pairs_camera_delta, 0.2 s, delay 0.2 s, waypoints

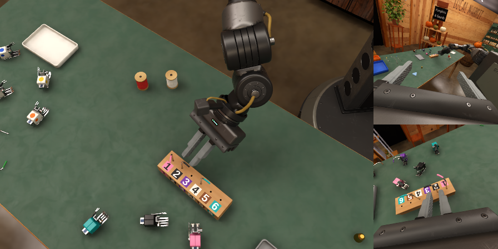R 11 70 806, -56 72 42, -62 -70 37, 16. L 824 -24 446, -97 10 20, -1 -91 41, 110. Camera 820, -4 -45 -89

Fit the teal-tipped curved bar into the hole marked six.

R: position x=+35 y=+7 z=-18 rotation rx=-0.3 ry=+0.2 rz=-0.1 | L: position x=+0 y=+0 z=+0
